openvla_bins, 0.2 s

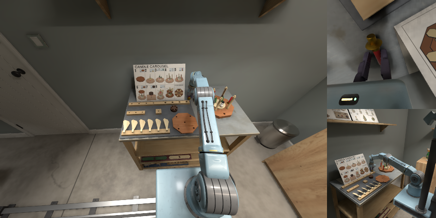R 227 -117 988, -14 68 72, -97 -24 3, 25. Base. Camera 661, 0 -68 -73

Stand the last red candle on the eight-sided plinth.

127 128 128 129 129 128 0 128 128 128
